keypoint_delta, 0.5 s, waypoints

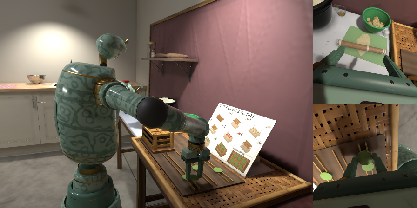R 170 475 788, -1 100 -1, -94 -1 -35, 43. L -61 359 1586, 70 64 31, 40 1 -92, 110. Base. Camera 563, 1 21 98, 100 -3 0

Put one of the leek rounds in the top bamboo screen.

R447430675496500496504500500 L500500500 B500500500
